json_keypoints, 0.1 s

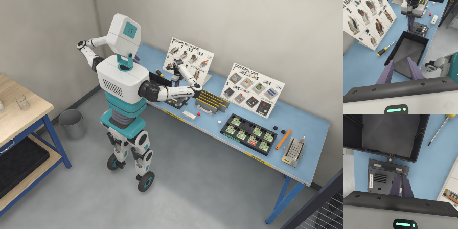R 466 -162 58, 0 0 -100, 100 8 0, 8. L 366 159 251, 33 -47 -82, -82 -57 0, 48. Base. Camera -896 -994 1505, 57 36 -74, 57 -82 4
{"right": {"points": [465.7, -162.2, 178.5, 451.9, -163.5, 58.5, 479.6, -161.2, 58.5]}, "left": {"points": [326.3, 215.5, 349.0, 338.1, 139.3, 251.0, 393.6, 178.3, 250.8]}, "base": [0.0, 0.0, 0.000]}

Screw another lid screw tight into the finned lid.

{"right": {"points": [465.7, -162.4, 178.7, 456.4, -158.7, 58.7, 474.9, -166.3, 58.7]}, "left": {"points": [326.2, 215.6, 349.0, 338.0, 139.4, 251.0, 393.5, 178.3, 250.8]}}
